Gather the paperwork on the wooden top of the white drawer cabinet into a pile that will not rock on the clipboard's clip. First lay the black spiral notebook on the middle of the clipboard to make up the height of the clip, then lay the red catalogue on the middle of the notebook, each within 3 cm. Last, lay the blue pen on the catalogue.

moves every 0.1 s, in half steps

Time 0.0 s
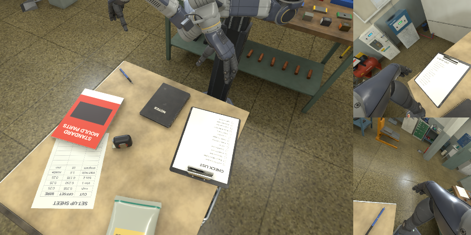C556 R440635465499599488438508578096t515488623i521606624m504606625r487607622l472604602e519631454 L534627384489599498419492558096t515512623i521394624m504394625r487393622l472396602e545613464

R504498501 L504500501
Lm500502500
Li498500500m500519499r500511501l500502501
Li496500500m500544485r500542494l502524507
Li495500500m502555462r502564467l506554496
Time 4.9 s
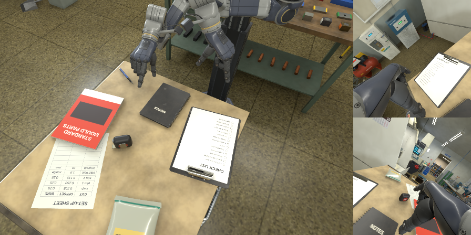C556 R476647393499592460465462414072t515488623i516605624m506544575r490540567l479539559e482668487 L534627384489599498419492558072t515512623i516394624m506456575r490460567l479461559e545613464

R515562519512482489500e444492557
R511568526515486485500e452492559
R510572532518488482500e459490557
R509570536516490480500e464490554
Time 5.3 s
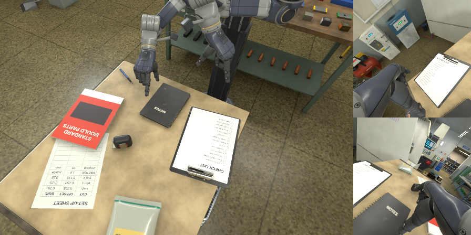C556 R479663399513595471471476407072t515488623i516605624m506544575r490540567l479539559e472666500 L534626385489599498419492558072t515512623i516394624m506456575r490460567l479461559e545613464

R508568538516494480500e468492553
R501562540515498477500e475492551
R491548539511504470500e482496549
R480530534504512464500e489504547
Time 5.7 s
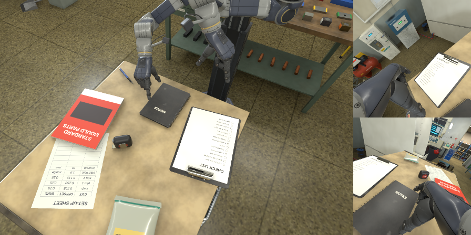C556 R479675408533592479467491406072t515488623i516605624m506544575r490540567l479539559e466665512 L534627384489599498419492558072t515512623i516394624m506456575r490460567l479461559e545613464

R471514527500516465500e495506540
R471504523499514468500e499506533
R476500518497514474500e501506527
R481498515497512480500e500506521
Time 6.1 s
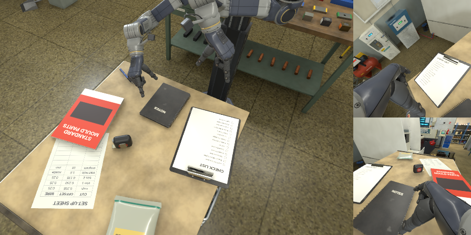C556 R473676412550582473455498411072t515488623i516605624m506544575r490540567l479539559e466667521 L534627385489599498419492558072t515512623i516394624m506456575r490460567l479461559e545613464

R488498511498508485500e500504515
R494498507498504491500e500500506
R499498504499502496500
hold
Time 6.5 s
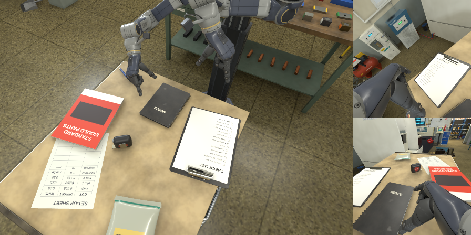C556 R471676413555578471452500412072t515488623i516605624m506544575r490540567l479539559e466668523 L534627384489599498419492558072t515512623i516394624m506456575r490460567l479461559e545613464

hold
hold
hold
hold
R506496502
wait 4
L502500501499500502500
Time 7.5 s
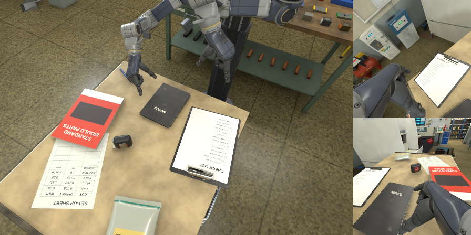C556 R472676413554579471452500412072t515488623i516605624m506544575r490540567l479539559e466668523 L534627384489599498419492558072t515512623i516394624m506456575r490460567l479461559e545613464

L499500498499502504500
L495498496500504506500e502504486
L493498496500506508500
L491498495500508508500e502510486
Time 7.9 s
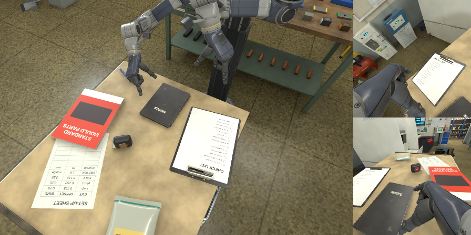C556 R472676413554579471452500412072t515488623i516605624m506544575r490540567l479539559e466668523 L532626383485599498421489560072t515512623i516394624m506456575r490460567l479461559e545614463

L485498496499508510500e503514482
L481498495499510512500e502510484
L479496494498512514500e503512482
L476494495498514516500e504518480
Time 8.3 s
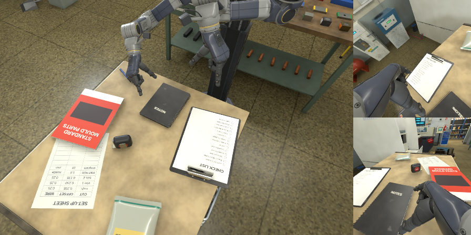C556 R472676413554579471452500412072t515488623i516605624m506544575r490540567l479539559e466668523 L526626382475597499428482567072t515512623i516394624m506456575r490460567l479461559e546616460

L472492496498518516500e505518476
L468492497498520516500e506516473
L463492498497522518500e507518477
L460490501497524518500e508518473
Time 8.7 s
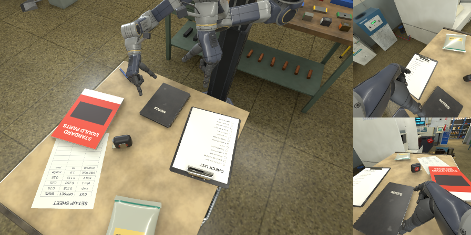C556 R472676413554579471452500412072t515488623i516605624m506544575r490540567l479539559e466668523 L519625381465594502440476577072t515512623i516394624m506456575r490460567l479461559e547621455

L459488507497526518500e508520473
Re501498498 L455490510498530516500e510520472
L454492516498532516500e512522472
L452494522498534516500e512522472
